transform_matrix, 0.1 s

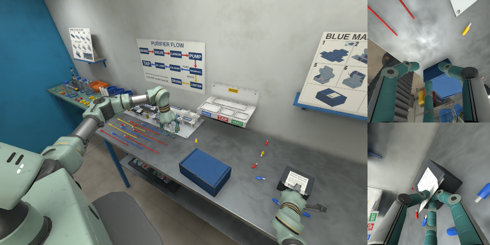R 762 -272 87, 93 13 -35, -34 -4 -94, 3, tips 0 -5 145, 5 7 145, -5 13 148. L 576 335 171, 2 -21 -98, 100 9 0, 46, tips 0 31 146, 27 -15 146, -27 -15 146. Base. Camera 168 -281 784, 51 63 -59, 74 -67 -8
right matrix: 0.134 -0.342 0.930 0.762 -0.991 -0.044 0.127 -0.272 -0.003 -0.939 -0.345 0.087; gripper: 0.003; thumb: 0.000 -0.005 0.145; index: 0.005 0.007 0.145; middle: -0.005 0.013 0.148
left matrix: -0.089 0.996 0.018 0.576 0.974 0.090 -0.207 0.335 -0.208 -0.001 -0.978 0.171; gripper: 0.046; thumb: 0.000 0.031 0.146; index: 0.027 -0.015 0.146; middle: -0.027 -0.015 0.146
base: 0.000 0.000 0.000

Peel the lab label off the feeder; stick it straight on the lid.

right matrix: 0.134 -0.339 0.931 0.762 -0.991 -0.042 0.127 -0.272 -0.004 -0.940 -0.342 0.082; gripper: 0.000; thumb: 0.000 0.002 0.141; index: -0.001 -0.001 0.140; middle: 0.005 -0.003 0.140
left matrix: -0.088 0.996 0.019 0.576 0.974 0.090 -0.207 0.335 -0.208 0.000 -0.978 0.171; middle: -0.027 -0.016 0.146
